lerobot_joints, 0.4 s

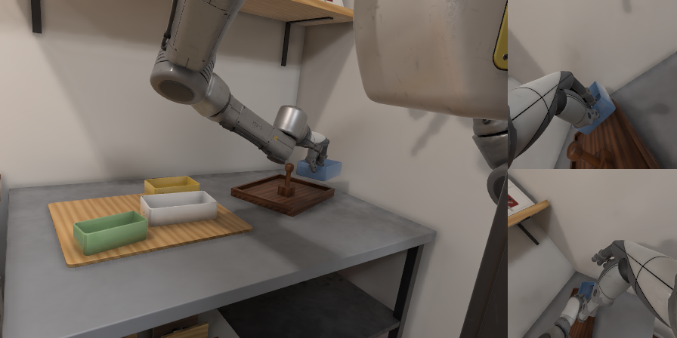R joints 30 13 -17 139 1 -105 96, 599 -150 420, 54 63 -56, 73 -68 -7, 104, tips 9 -10 133, 25 112 135, 7 113 135, -11 113 131. L joints 57 28 -85 71 -13 -16 79, 751 -38 111, 40 -18 -90, -59 70 -40, 0, tips 18 -44 133, 25 -58 136, 6 -58 135, -11 -59 131. Torso joints 902. Base. Camera -251 277 352, 96 -12 -25, -10 -99 10
{"right_j1.pos": 29.8, "right_j2.pos": 13.5, "right_j3.pos": -17.1, "right_j4.pos": 139.5, "right_j5.pos": 0.8, "right_j6.pos": -105.2, "right_j7.pos": 96.1, "right_grip.pos": 100, "right_thumb_x.pos": 8.8, "right_thumb_y.pos": -10.0, "right_thumb_z.pos": 133.1, "right_index_x.pos": 24.9, "right_index_y.pos": 112.3, "right_index_z.pos": 134.9, "right_middle_x.pos": 6.5, "right_middle_y.pos": 112.7, "right_middle_z.pos": 135.3, "right_ring_x.pos": -11.4, "right_ring_y.pos": 113.1, "right_ring_z.pos": 131.3, "left_j1.pos": 57.4, "left_j2.pos": 28.4, "left_j3.pos": -85.3, "left_j4.pos": 70.7, "left_j5.pos": -12.6, "left_j6.pos": -16.3, "left_j7.pos": 78.8, "left_grip.pos": 0, "left_thumb_x.pos": 17.6, "left_thumb_y.pos": -44.0, "left_thumb_z.pos": 133.0, "left_index_x.pos": 24.9, "left_index_y.pos": -57.8, "left_index_z.pos": 135.9, "left_middle_x.pos": 6.2, "left_middle_y.pos": -58.0, "left_middle_z.pos": 135.0, "left_ring_x.pos": -11.5, "left_ring_y.pos": -59.2, "left_ring_z.pos": 130.9, "t1.pos": 902.0, "forward.pos": 0.0, "left.pos": 0.0, "turn_left.pos": 0.0}

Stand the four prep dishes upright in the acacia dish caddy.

{"right_j1.pos": 29.8, "right_j2.pos": 13.5, "right_j3.pos": -17.1, "right_j4.pos": 139.5, "right_j5.pos": 0.8, "right_j6.pos": -105.1, "right_j7.pos": 96.1, "right_grip.pos": 100, "right_thumb_x.pos": 8.8, "right_thumb_y.pos": -9.9, "right_thumb_z.pos": 133.1, "right_index_x.pos": 24.9, "right_index_y.pos": 112.2, "right_index_z.pos": 134.9, "right_middle_x.pos": 6.5, "right_middle_y.pos": 112.7, "right_middle_z.pos": 135.4, "right_ring_x.pos": -11.4, "right_ring_y.pos": 113.0, "right_ring_z.pos": 131.4, "left_j1.pos": 51.4, "left_j2.pos": 25.8, "left_j3.pos": -79.6, "left_j4.pos": 65.5, "left_j5.pos": -18.0, "left_j6.pos": -13.1, "left_j7.pos": 76.5, "left_grip.pos": 0, "left_thumb_x.pos": 16.6, "left_thumb_y.pos": -80.0, "left_thumb_z.pos": 113.0, "left_index_x.pos": 19.0, "left_index_y.pos": -29.5, "left_index_z.pos": 120.7, "left_middle_x.pos": 5.7, "left_middle_y.pos": -45.1, "left_middle_z.pos": 127.9, "left_ring_x.pos": -11.3, "left_ring_y.pos": -54.0, "left_ring_z.pos": 128.5, "t1.pos": 902.2, "forward.pos": 0.0, "left.pos": 0.1, "turn_left.pos": 0.0}
